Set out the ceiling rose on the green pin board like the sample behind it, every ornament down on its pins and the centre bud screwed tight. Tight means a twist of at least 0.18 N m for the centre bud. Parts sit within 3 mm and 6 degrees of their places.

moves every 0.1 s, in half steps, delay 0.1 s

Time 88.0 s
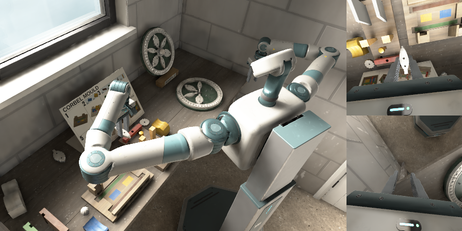C545 R648759597500600500403500474042e723683557 L463741462499600500440499420029e447684382

L632494608
L632498608500498498500
L634502608
L634506606
L634508606e518478686
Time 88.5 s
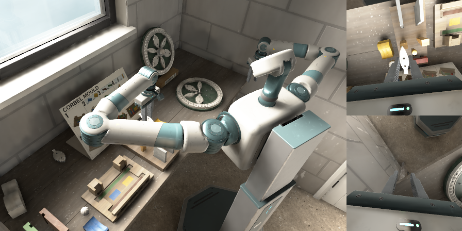C545 R648759597500600500403500474042e723683556 L489740485499600499441499419029e443678419

L634510606e532480685
L632514606502498498500e547486682
L632516606e561492679
L630520606
L628522608
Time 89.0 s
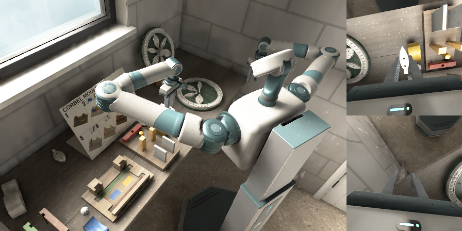C545 R648759597500600500403500474042e723683556 L517743508499600499442499419029e453674458

L626526610502498498500
L622530609
L622534611
L620538611e613524625
L618542613e616524613
